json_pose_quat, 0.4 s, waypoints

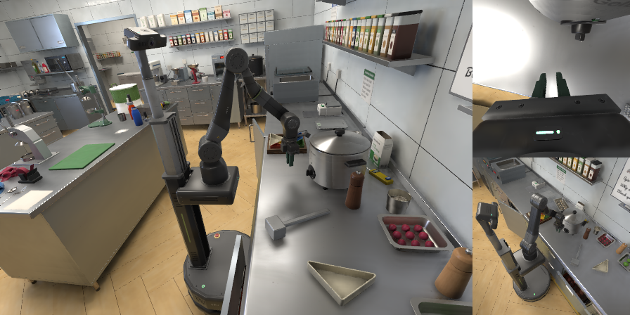R 459 40 98, -1 1 -100, 37 -93 -1, 20. Base. Camera 398 -993 715, -18 86 -48, 98 14 -11
{"arm": {"position": [0.459, 0.040, 0.098], "rotation": [0.005, -0.982, -0.187, 0.002], "gripper": 0.020}, "base": [0.000, 0.000, 0.000]}

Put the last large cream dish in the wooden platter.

{"arm": {"position": [0.483, -0.104, 0.098], "rotation": [0.003, -0.994, -0.106, 0.001]}}
